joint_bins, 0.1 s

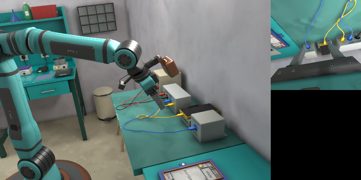R joints 26 -4 105 13 57 -31, 648 -247 154, 43 -1 -90, 1 100 -1, 78. Camera 430 -987 529, 16 91 -38, 97 -22 -10

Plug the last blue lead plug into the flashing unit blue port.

128 127 129 128 129 129 180
